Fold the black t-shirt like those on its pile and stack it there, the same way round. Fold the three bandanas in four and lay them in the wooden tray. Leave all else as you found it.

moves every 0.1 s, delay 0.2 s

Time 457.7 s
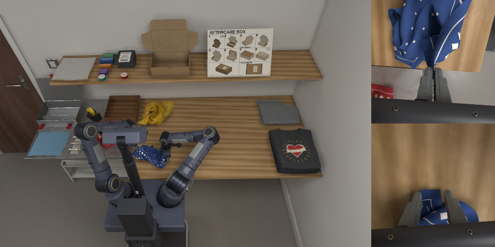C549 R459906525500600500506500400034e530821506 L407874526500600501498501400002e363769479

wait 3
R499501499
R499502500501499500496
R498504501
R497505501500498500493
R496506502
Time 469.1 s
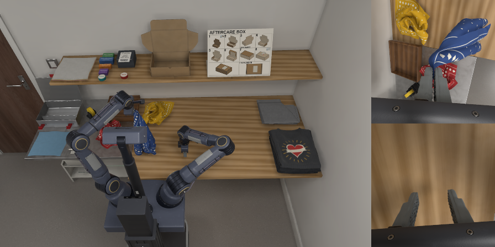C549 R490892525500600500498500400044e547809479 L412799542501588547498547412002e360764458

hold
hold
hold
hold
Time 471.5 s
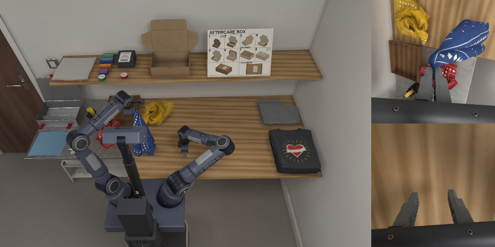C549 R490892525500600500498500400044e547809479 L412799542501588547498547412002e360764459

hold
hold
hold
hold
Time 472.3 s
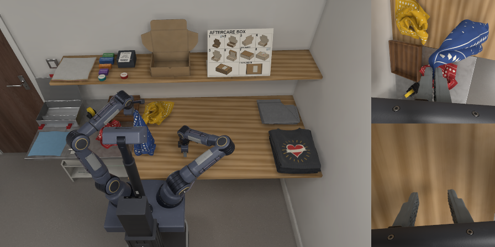C549 R490892525500600500498500400044e547809479 L412799542501588547498547412002e360764459

R497496500500500502500
R493491501500499504500
R488486502500499507500
R484482504500499510497
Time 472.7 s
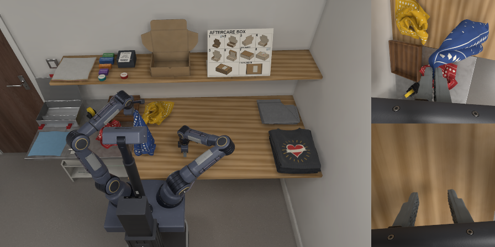C549 R489892525499600500498500400044e547809479 L412799542501588547498547412002e360764459

R479480505499498512500
R476480506499498514500e505512502
R475481506499498515500e507516503
R476483505500498515500
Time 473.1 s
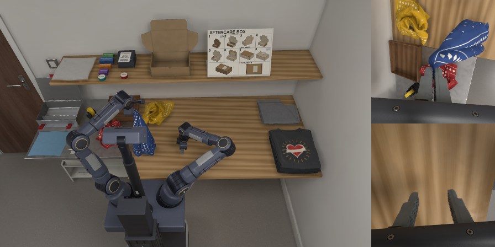C549 R483885527486599499500499400044e548809477 L412799542501588547498547412002e360764459

R475486505500498515500
R474489505499498516500
R473491506499498516500
R473493505500498515497
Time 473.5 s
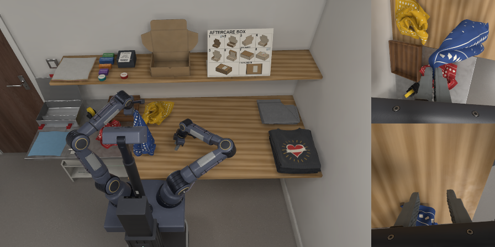C549 R472878530464593498503499400041e551816479 L412799542501588547498547412002e360764458

R474495505500498515500e502528510
R474497504500498515500e502531510
R474499502499498515500e500533511
R472502500498497516497e498535512
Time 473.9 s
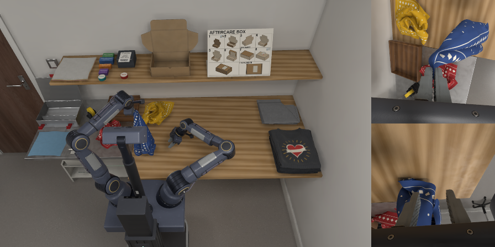C549 R461875533444583496507500400038e552826483 L412799542501588547498547412002e360764458

R471507498498497516500
R470511495499497515500
R473512493499497513500
R477511493499497511500
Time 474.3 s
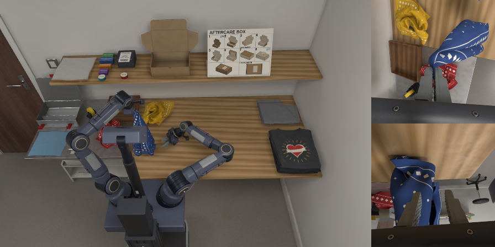C549 R450876534427568492510499401035e551840487 L412799542501588547498547412002e359763458

R484509494499498507500
R489506495499499505500
R494503497
hold
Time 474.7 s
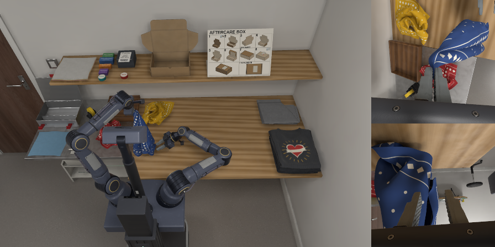C549 R440881532418555488515500401035e549853490 L412799542501588547498547412002e359763458

hold
hold
hold
hold
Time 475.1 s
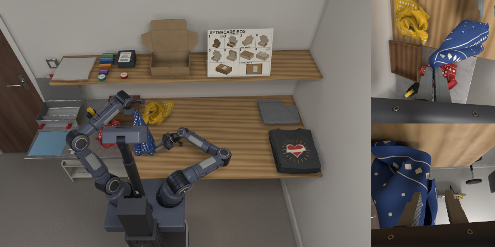C549 R439882531416553487515500401035e549855490 L412799542501588547498547412002e359763458

hold
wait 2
R498500499
R497502499500500500497
R495503498
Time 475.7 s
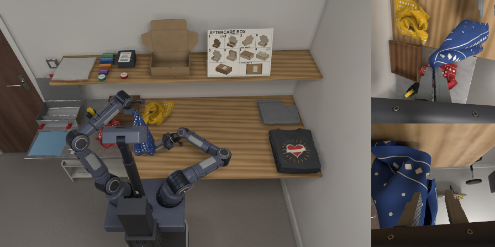C549 R439882531416553487515500401035e549855490 L412799542501588547498547412002e359763458

R493505497
R491506497501500500500
R490507497
R489507497e495508505
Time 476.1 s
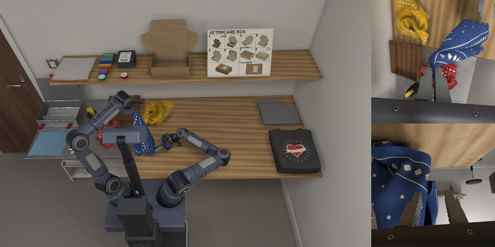C549 R437884531416553487515500401032e548855491 L412799542501588547498547412002e359763458

R489507497
R489506497
R489506497
R490505497
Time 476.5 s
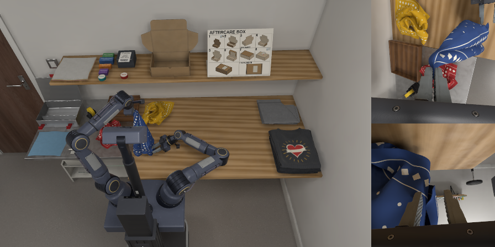C549 R433887530416553487515500401032e546858493 L412799542501588547498547412002e360764458

R491504498
R494503498
R496502499
R497500499
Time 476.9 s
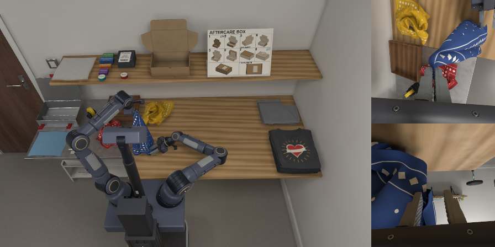C549 R428889530416553487515500401032e544858496 L412799542501588547498547412002e360764458

hold
hold
hold
hold
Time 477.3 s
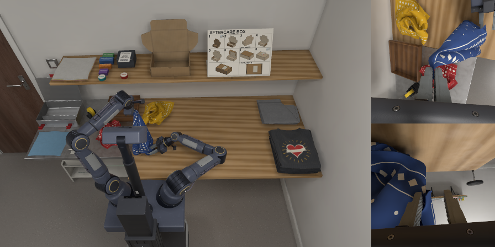C549 R427890529416553488515500401032e543859497 L412799542501588547498547412002e360764458

R500500499
hold
hold
hold
